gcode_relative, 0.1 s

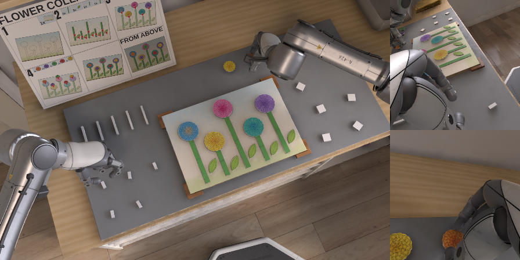R 775 -111 29, 11 26 -96, 92 -40 0, 15, tips 16 27 122, 18 70 124, 7 47 80, -11 44 72. L 485 362 149, -28 -5 -96, -18 98 0, 9, tips 17 -33 122, 18 -69 124, 7 -47 80, -11 -43 71. Base. Camera 250 194 1089, 31 -7 -95, -24 -97 0

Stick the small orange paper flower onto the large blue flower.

T1 G91 G1 X0.4 Y0.1 Z2.0 A0.0 B0.0 C0.0 S0.0
T1 M100 (middle) 0.0 -0.1 -1.2
T2 G91 G1 X0.0 Y0.0 Z0.0 A0.0 B0.0 C0.0 S9.1
